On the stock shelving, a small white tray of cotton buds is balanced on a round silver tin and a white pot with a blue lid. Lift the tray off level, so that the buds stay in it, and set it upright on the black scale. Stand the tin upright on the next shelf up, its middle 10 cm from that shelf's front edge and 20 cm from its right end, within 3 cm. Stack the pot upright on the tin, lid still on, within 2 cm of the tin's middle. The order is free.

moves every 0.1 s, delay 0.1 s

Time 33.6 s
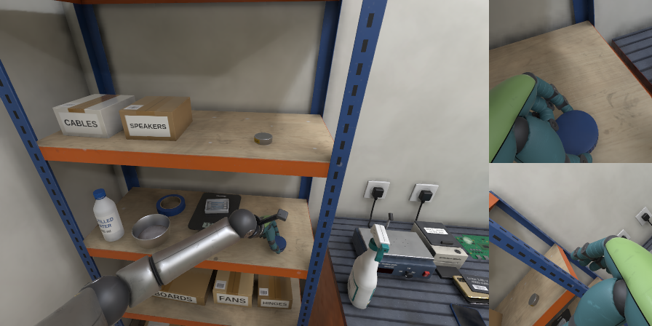C529 R569513297430518569571510570096t515488623i521606624m504606625r487607622l472604602e640553206 L528647386545589495489500401032t515487624i515422626m506456570r490460561l479461555e432614316

L500477500t501488499m500500497l500500498
L500476500m500500497r500499497l500500498
L500479500
L500485500t501487499m500500497l500499499
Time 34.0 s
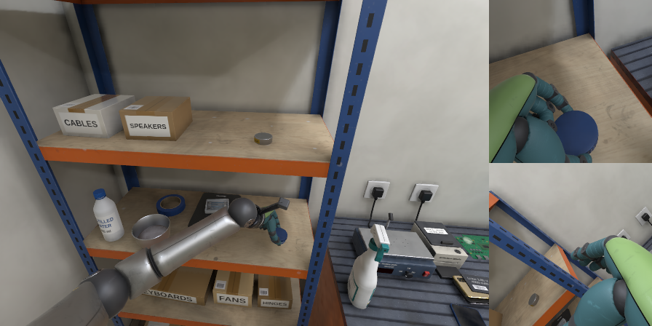C529 R569513297430518569571510570096t515488623i521606624m504606625r487607622l472604602e640553206 L528638386545589495489500401033t515487624i515423625m506456566r490459558l479461553e432611318

L500491500m500499498r499499498l500499499
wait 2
L500500500m500499499r500498499l500499499
hold
L499497497
